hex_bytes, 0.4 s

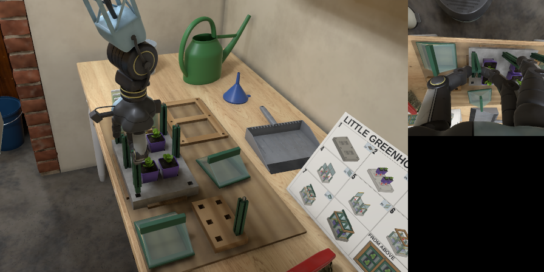R -141 586 745, -3 100 7, -38 -8 92, 13, tips 0 -19 175, 30 95 176, 0 17 177, -30 94 176. Base. Camera 787, 4 57 82, 100 -6 0

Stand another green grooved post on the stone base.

8087F0930800800800FFF800800800800800800800800800800800800800800800
